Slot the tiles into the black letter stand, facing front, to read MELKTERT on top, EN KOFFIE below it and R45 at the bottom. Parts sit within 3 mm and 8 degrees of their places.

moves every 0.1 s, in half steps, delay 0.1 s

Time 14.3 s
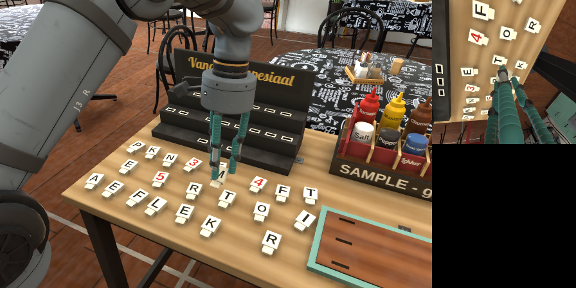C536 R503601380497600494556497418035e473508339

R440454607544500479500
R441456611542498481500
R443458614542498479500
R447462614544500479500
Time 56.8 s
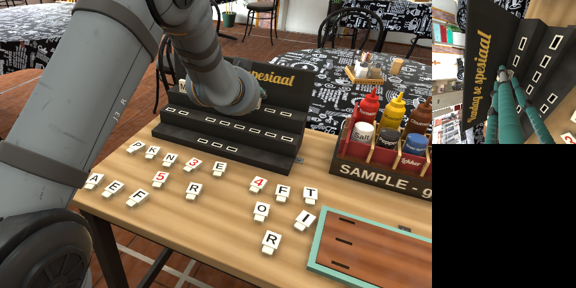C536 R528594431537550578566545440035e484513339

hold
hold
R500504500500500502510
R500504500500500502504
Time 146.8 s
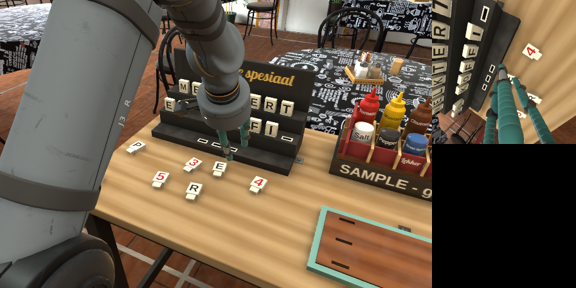C536 R510610397511594531569515429044e484506330

R469542492453492514500
R480538498461494511500
R490528500474496508500
R496518499485498505500
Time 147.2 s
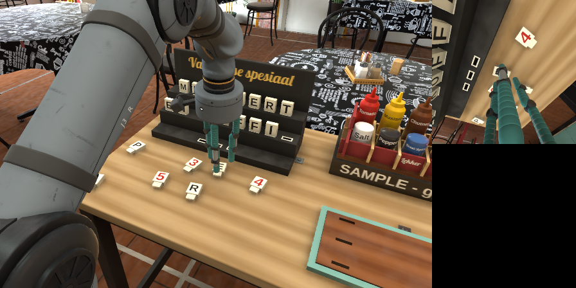C536 R505618396501600503572501430044e483520345

R500508498493500503500
R500504500
R500502500
hold
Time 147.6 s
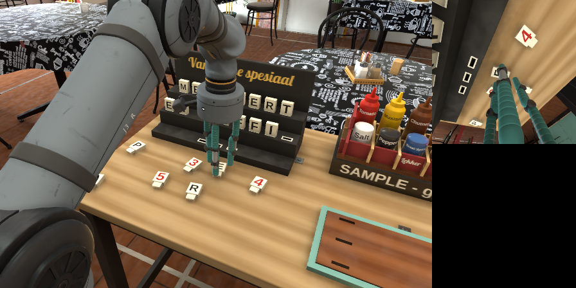C536 R505619396500600500572500430044e484523346

hold
hold
R500512500
R500522500
R500524500
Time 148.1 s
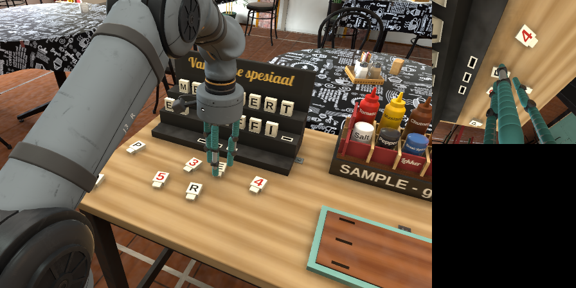C536 R505621396500600500572500430044e484524347

R500520500
hold
hold
R500500500
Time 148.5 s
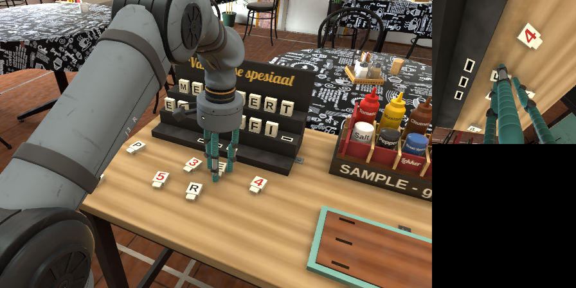C536 R505624396500600500571500430044e484525347

R500500500500500500492
hold
R500500500
hold
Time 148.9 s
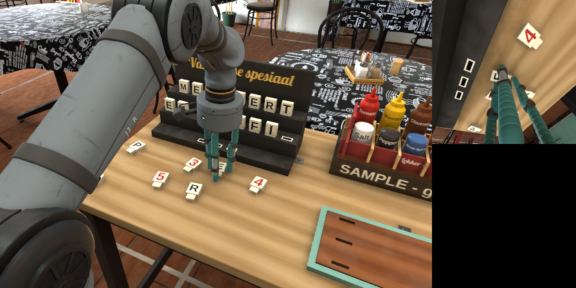C536 R505624396500600500571500430037e484525347

R500498500500500500490
R500490498
R499482494
R497476473500504500500
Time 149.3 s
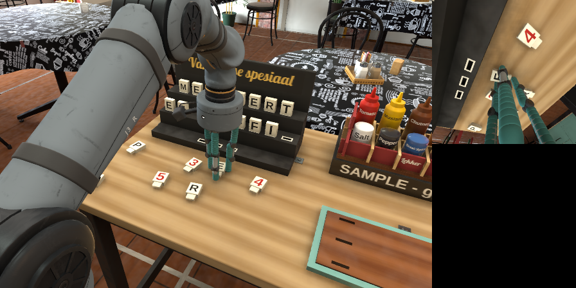C536 R505623396500600500571500430035e484524347

R493474450498508500500
R490480421498514500500
R487490402498518502500
R487500400500518502500
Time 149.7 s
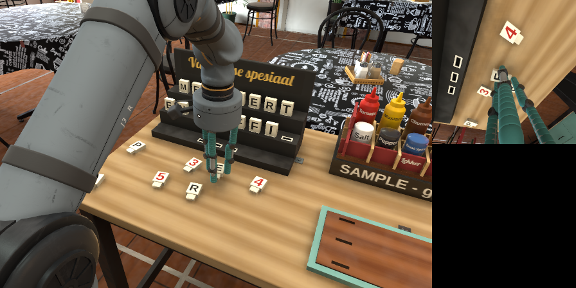C536 R503618383501600501566500425035e483510336

R488508410498516502500
R490518433498510502500
R494526454498506502500
R496524475498504502500
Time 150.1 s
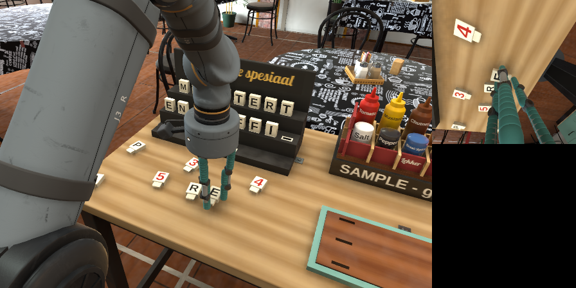C536 R501621366500600501558501419035e484505329

R499520492498502500510
R500510500498500500509
R498502500500500500500
hold
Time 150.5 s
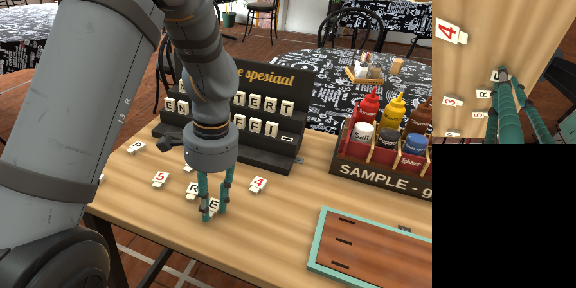C536 R500624364500600500557500418035e485506330

R500500500
hold
R500500500498500500500
R500498500493500503500
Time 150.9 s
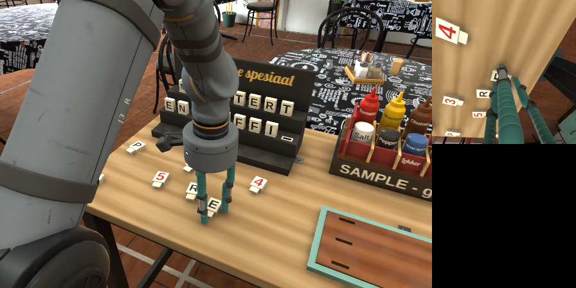C536 R500624364500600500557500418044e485506330

R501496504486500508500
R504494509478500510500
R506492513469500513500
R505494517467500514500
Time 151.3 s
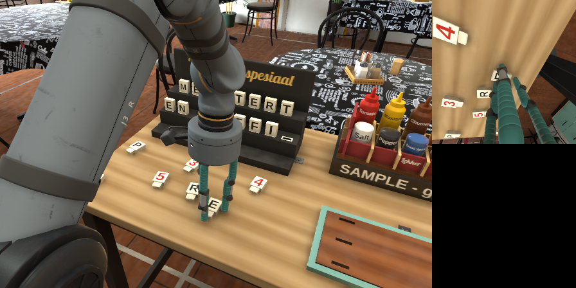C536 R501623365494599487557493418044e487513337

R507498518467500514500
R508500514469498513500
R506500511474498512500
R503502507482500509500
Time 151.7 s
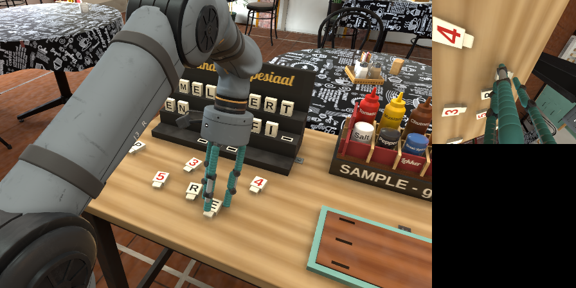C536 R503622368483592464559480422044e490533349

R501502504489500504500
R500502502494500501500
hold
hold
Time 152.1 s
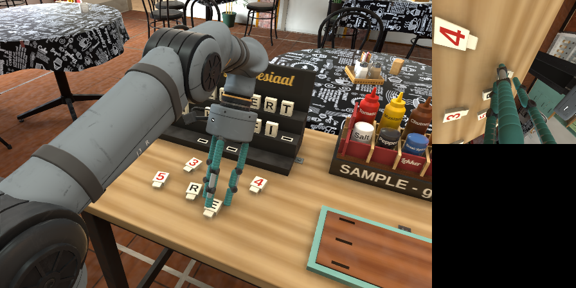C536 R503622369480588457559476423044e490541351

hold
R500500500500500500491
hold
hold
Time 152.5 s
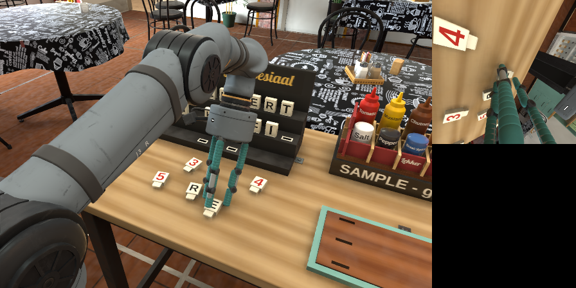C536 R503622369480588457559476423037e490541351

hold
R500496500502500500490
R502490500504502499500
R506478501514506492500
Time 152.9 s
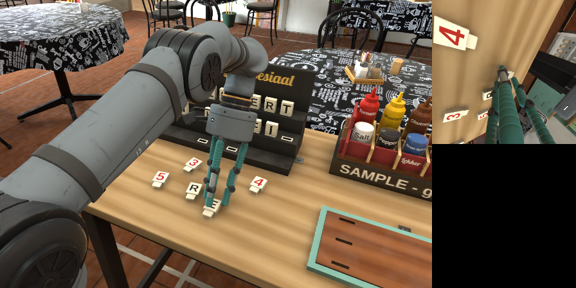C536 R503621369480589459559477422036e490539351

R511468504527512487500
R520456512538516482500
R531448520542516479500
R545446530545514476500
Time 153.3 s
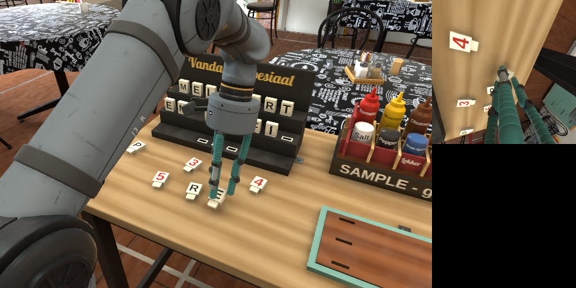C536 R507612372490598484548491413035e489515338

R558446539545512474500
R567448547544508471500e496446434
R572452552544506471500
R573458556546502472500
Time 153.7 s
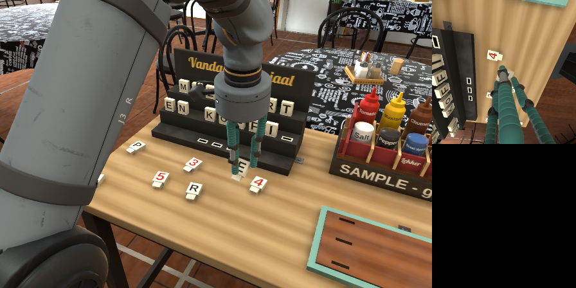C536 R521601381511598517542511410035e487502323

R575464560546498470500
R572470564546496470500
R570478565546494472500
R564490564546490472500
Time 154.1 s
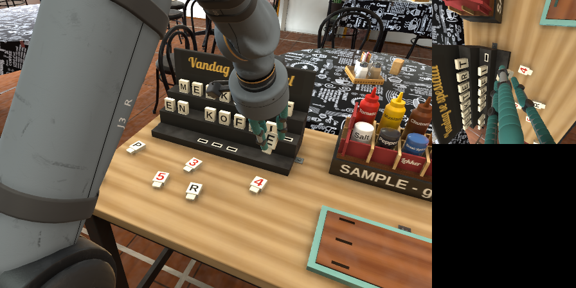C536 R537594394530582549548531418035e489500318

R555500559546486472500
R540508550543486475500
R527518541538484480500
R517520531529486485500
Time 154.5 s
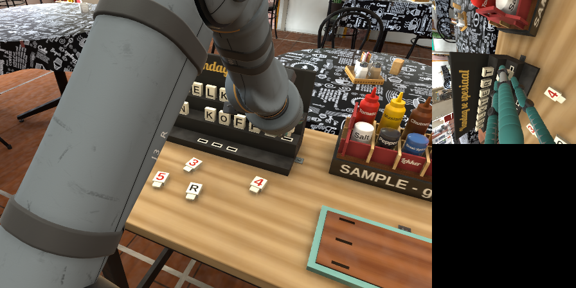C536 R546595405538556574562544435035e499509319

R509518520520490491500
R503514509511494496500
R500512502
R500510500
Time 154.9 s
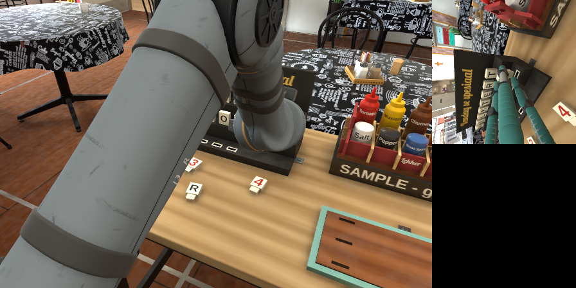C536 R547598408536547581567547443035e503516320

R500506502
hold
R500504500
hold
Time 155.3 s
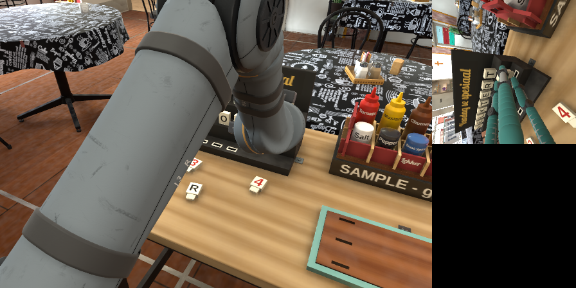C536 R547599408536547581567547443035e503516320

hold
hold
R498506498500500502500
R499514496499500504500
R500518498499500504500
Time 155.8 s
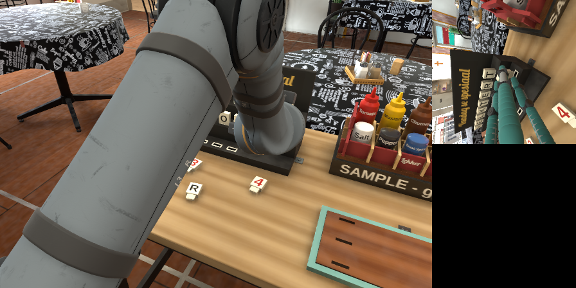C536 R547600408535548580567547442035e503517321

R500518500
R500518500
R500518498
R500510500
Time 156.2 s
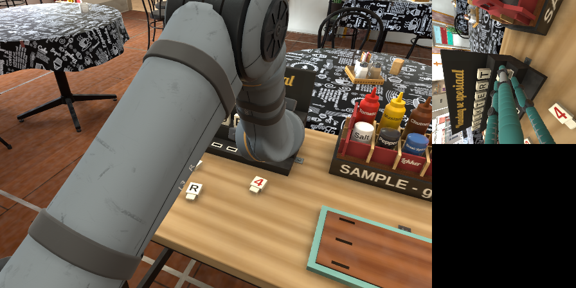C536 R547604408535548580566548443035e505520322

hold
hold
R500502500498500500510
R500502500498500500504
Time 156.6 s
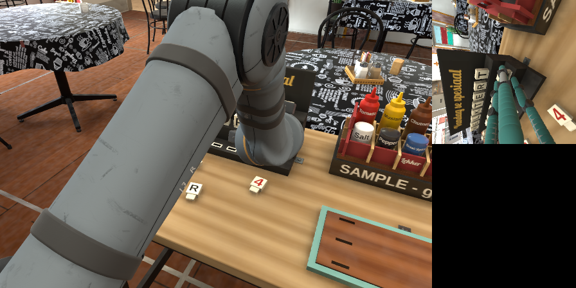C536 R547605408535548580566548443036e504520322

R499498496496502501500
R496492489489504504500
R484484477478508508505
R470478464463512514500
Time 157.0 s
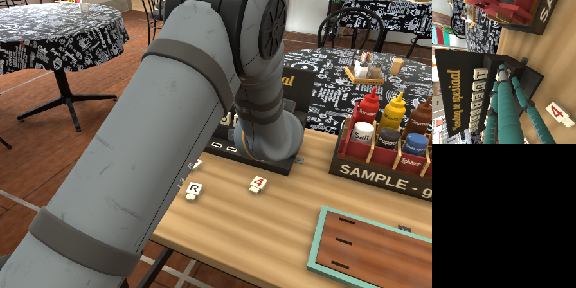C536 R547604406535554576564546438040e501514321

R449480458456510519500
R430488459458508519500
R420496459458506519500
R400506458453502522500e430466526
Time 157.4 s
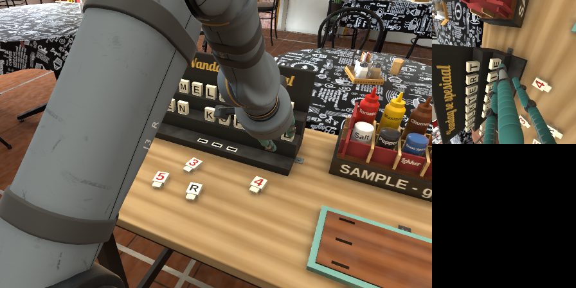C536 R535601397531578554554533422044e488501322

R385516453451500526500e442486526
R393522450449498523500
R397528461449492523500
R408532471449488523500
